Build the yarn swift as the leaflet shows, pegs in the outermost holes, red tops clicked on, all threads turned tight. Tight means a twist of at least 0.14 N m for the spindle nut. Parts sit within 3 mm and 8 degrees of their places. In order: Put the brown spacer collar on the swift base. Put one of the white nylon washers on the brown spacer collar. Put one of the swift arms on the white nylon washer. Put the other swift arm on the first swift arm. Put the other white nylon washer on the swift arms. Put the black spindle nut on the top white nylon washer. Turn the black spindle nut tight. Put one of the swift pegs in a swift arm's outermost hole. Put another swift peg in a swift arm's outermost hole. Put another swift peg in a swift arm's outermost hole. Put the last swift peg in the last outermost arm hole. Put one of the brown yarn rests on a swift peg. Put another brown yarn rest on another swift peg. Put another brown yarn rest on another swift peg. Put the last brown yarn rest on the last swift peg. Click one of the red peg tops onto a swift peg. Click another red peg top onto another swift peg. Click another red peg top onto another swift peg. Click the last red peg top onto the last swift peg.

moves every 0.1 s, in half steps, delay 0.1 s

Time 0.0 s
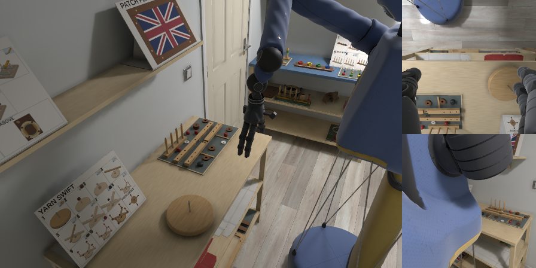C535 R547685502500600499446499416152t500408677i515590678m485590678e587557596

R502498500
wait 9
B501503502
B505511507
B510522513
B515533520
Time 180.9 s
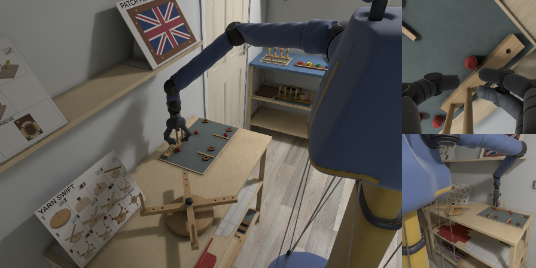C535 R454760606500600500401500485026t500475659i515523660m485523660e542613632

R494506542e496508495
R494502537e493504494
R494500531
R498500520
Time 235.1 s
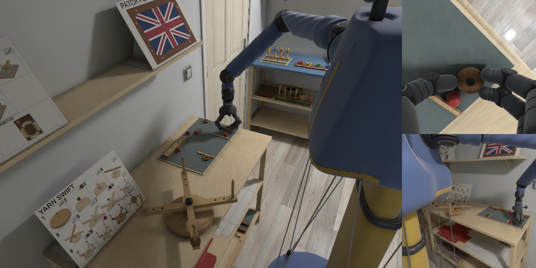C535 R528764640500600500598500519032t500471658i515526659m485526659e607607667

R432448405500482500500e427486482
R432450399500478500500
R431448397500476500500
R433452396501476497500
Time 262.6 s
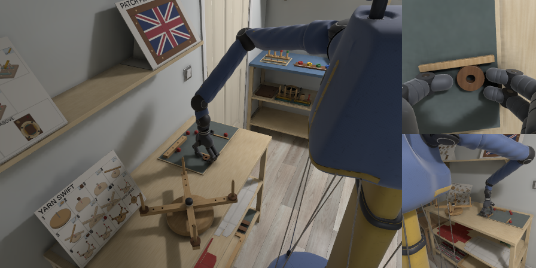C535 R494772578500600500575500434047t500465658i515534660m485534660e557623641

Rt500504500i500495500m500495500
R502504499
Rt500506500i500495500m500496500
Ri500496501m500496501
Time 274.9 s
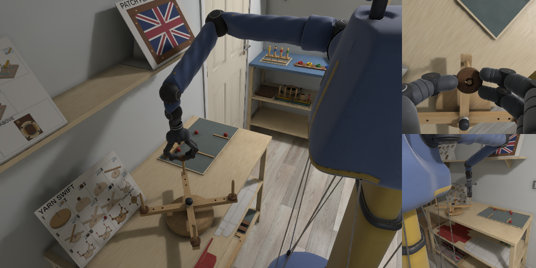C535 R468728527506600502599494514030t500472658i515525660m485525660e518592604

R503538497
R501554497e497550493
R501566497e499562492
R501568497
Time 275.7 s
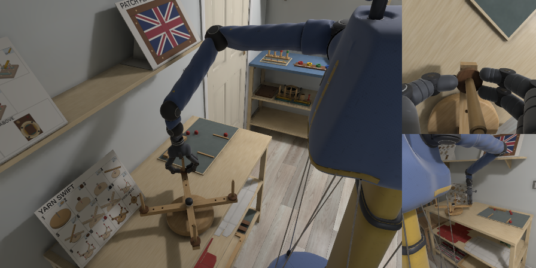C535 R468750527506600502599493514031t500472658i515525660m485525660e517608601

R502508499
hold
hold
hold
Rt500502500i500498499m500498499
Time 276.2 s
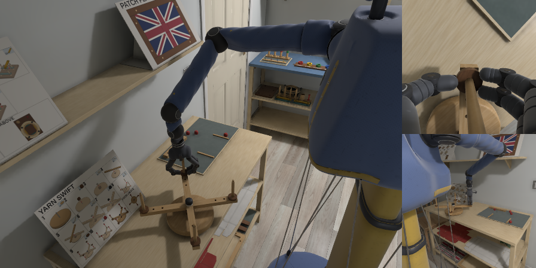C535 R468751527506600502599494514031t500472658i515525660m485525660e517609601

Rt500499500i500499500m500499500
Rt500498500i500502500m500502500
Rt500497500i500503500m500503500
Rt500496500i500505500m500505500
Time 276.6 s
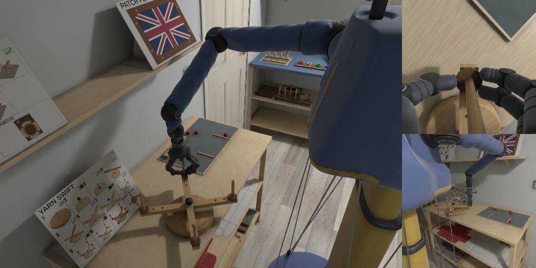C535 R468751527506600502599494514034t500470658i515526660m485527660e517609601

Ri500507500m500506500
Ri500505500m500504500
hold
hold
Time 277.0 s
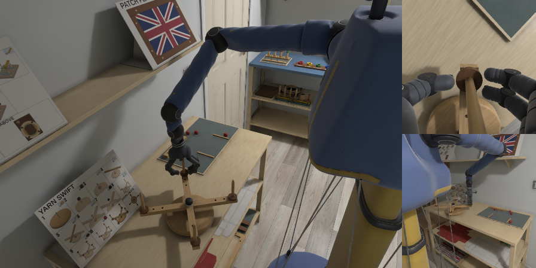C535 R468751527506600502599494514043t500467658i515532660m485532660e517609601

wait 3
R501478497
R501454497
R501428497
R503410497
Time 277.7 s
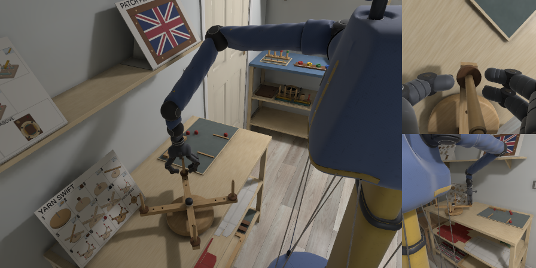C535 R468743527506600502599494514043t500467658i515532660m485532660e518604603

R500388496e503430512
R502386505t500505501i500495500m500495500e507424516
R506434550501496497500t500504500i500498499m500498499
R513494595499492498500t500507498i500495498m500496498
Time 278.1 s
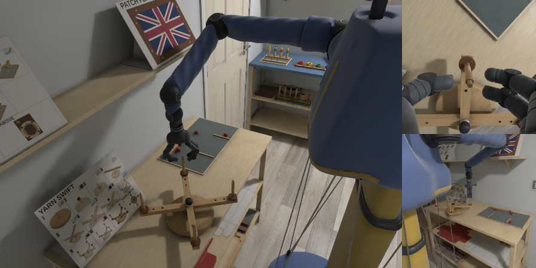C535 R468723531505600502599494515037t500470659i515529660m485529660e521590608

R515534620498490501500t500501499i500499499m500499499
R515542624498488501500t500503498i500496499m500496499
R515544620498484501500t500505498i500494499m500494499e550512565
R514544618499482503500t500499501i500500501m500500501
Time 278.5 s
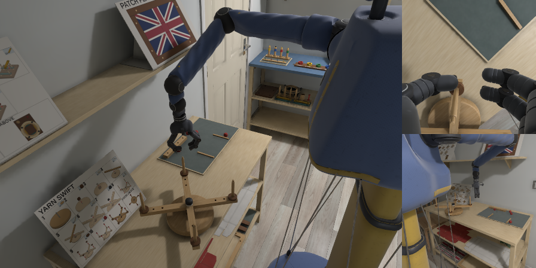C535 R471731553505600501597495523032t500473657i515527659m485527659e532593624

R515540615499482503500t500502500i500498500m500498500
R517542619501482502500t500496502i500503501m500503501
R514540618499480503500e551512547
R515542620499480503500m500502501e550510544
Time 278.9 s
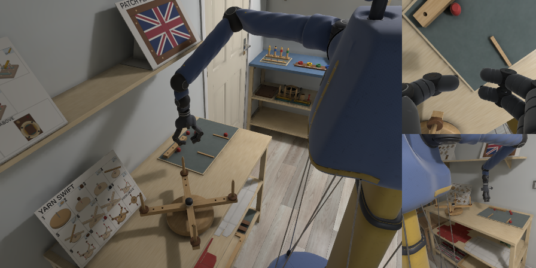C535 R474742581504600501592496538031t500473658i515526659m485526659e544595635

R513540621500480504500e549512542
R515540620500480504500e547516538
R514534618499482503500e555536541
R514532623499482503500e556540539
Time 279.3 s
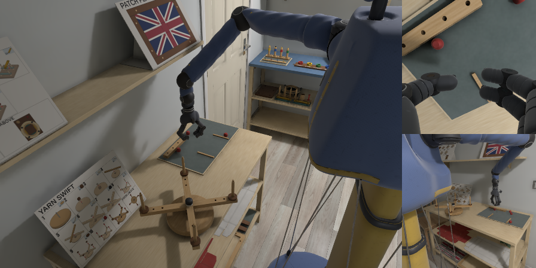C535 R477749604502600500587498549033t500471658i515527660m485527660e555598644

R518534621501484502500
R515526620502486504500
R514520603502488504500
R511510585500492504500e530520518
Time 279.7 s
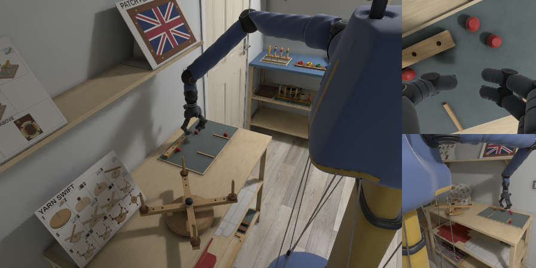C535 R480757632501600500580499560034t500471658i515527660m485527660e564602649

R507504560501496502500e523528512
R506500539501498502500e517526508
R505498515
hold
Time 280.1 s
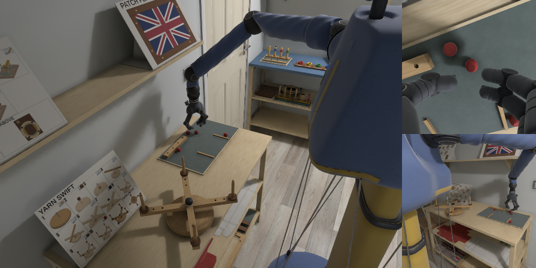C535 R481758642500600500579500562034t500471658i515527660m485527660e568605652

R501496497
hold
hold
hold
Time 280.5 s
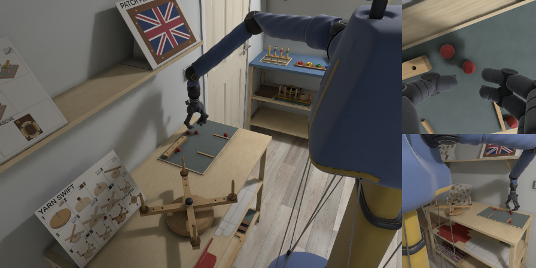C535 R481758642500600500579500562034t500471658i515527660m485527660e569605652

R497520499500490500500
R493542499500482500500
R495548498500486500500
R499540498
